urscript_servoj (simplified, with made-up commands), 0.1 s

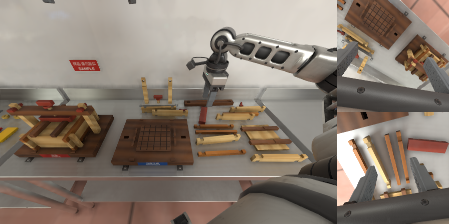R joints 98 72 -89 108 -85 98 -29, 403 -347 207, 0 0 -100, 91 -42 0, 55. L joints 151 -14 -135 42 -11 108 -138, 402 -38 504, 0 0 -100, 0 100 0, 110. Torso joints 407. Base. Head -25 42. Camera 116 -36 487, 67 -32 -67, -42 -91 0
right: servoj([1.7077, 1.2529, -1.5491, 1.8786, -1.4846, 1.7048, -0.5023])
right: rq_move(127)
left: servoj([2.6410, -0.2408, -2.3616, 0.7288, -0.1990, 1.8861, -2.4118])
left: rq_move(0)
set_torso([0.407])
set_base([0.000, 0.000, 0.0000])
set_head([-0.4378, 0.7316])

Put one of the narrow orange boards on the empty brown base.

right: servoj([1.6300, 1.3337, -1.5793, 1.8672, -1.5439, 1.6150, -0.6001])
right: rq_move(172)
